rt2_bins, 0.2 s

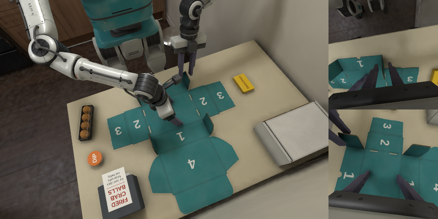R 520 74 818, 0 34 -94, 100 0 0, 100. L 378 180 861, 26 -12 -96, 0 99 -13, 36. Camera 805 -36 1471, -43 10 -90, 33 94 -5

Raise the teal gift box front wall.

0 128 128 122 128 128 128 55 129 128 127 128 128 128 255
